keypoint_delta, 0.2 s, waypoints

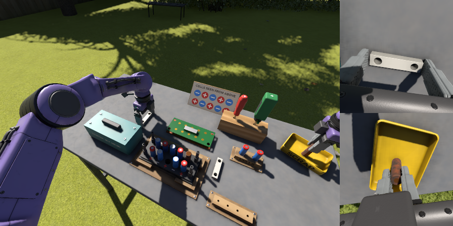R 553 504 315, 0 100 0, 45 0 89, 20. L -118 556 516, 0 100 0, 45 0 89, 94. Base. Head 3 45. Camera 571, 0 71 70, 100 0 0

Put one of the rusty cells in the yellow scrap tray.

R500500500495501491505501510 L500500500500499500500499500 B501500500
